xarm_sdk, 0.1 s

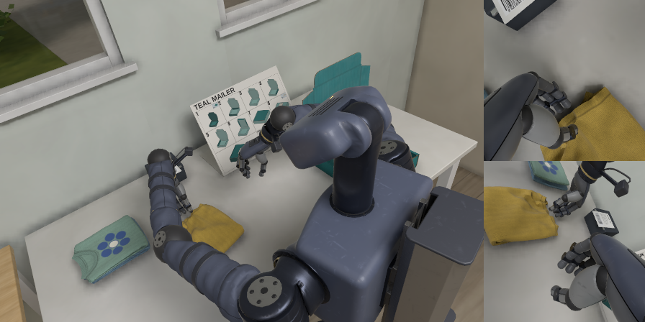R 463 -156 149, 0 1 -100, 80 60 0, 28, tips 15 25 125, 21 68 126, 4 69 125, -13 69 122, -28 71 110. L 623 30 48, -57 4 -82, -81 11 57, 27, tips 15 -26 125, 21 -68 125, 4 -68 125, -13 -67 122, -27 -69 109. Base. Camera -150 427 902, 58 -51 -63, -74 -66 -14
right.set_servo_cartesian([463.2, -156.0, 148.6, 179.9, -0.4, 126.9])
right.set_gripper_position(247)
right.move_thumb(14.8, 25.4, 124.6)
right.move_index(21.1, 68.0, 125.6)
right.move_middle(4.0, 68.6, 125.1)
right.move_ring(-12.7, 69.0, 121.6)
right.move_little(-27.9, 71.2, 109.6)
left.set_servo_cartesian([623.4, 30.2, 47.8, 145.2, -1.9, -96.7])
left.set_gripper_position(238)
left.move_thumb(15.2, -25.9, 124.8)
left.move_index(20.7, -67.7, 125.3)
left.move_middle(4.0, -67.8, 125.1)
left.move_ring(-12.8, -67.4, 121.9)
left.move_little(-27.4, -69.4, 109.4)
base.move(0.0, 0.0, 0.0)

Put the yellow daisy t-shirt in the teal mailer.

right.set_servo_cartesian([462.3, -154.3, 148.4, 179.7, 0.1, 126.4])
right.set_gripper_position(321)
right.move_thumb(14.8, 19.3, 124.6)
right.move_index(21.1, 74.0, 125.6)
right.move_middle(4.0, 74.6, 125.1)
right.move_ring(-12.7, 75.0, 121.6)
right.move_little(-27.9, 77.2, 109.6)
left.set_servo_cartesian([628.5, 29.7, 50.3, 147.0, -1.6, -96.8])
left.set_gripper_position(231)
left.move_thumb(15.3, -26.4, 124.7)
left.move_index(20.7, -68.1, 125.5)
left.move_middle(4.1, -67.5, 125.0)
left.move_little(-27.3, -69.5, 109.3)
base.move(-0.1, 0.0, 0.0)
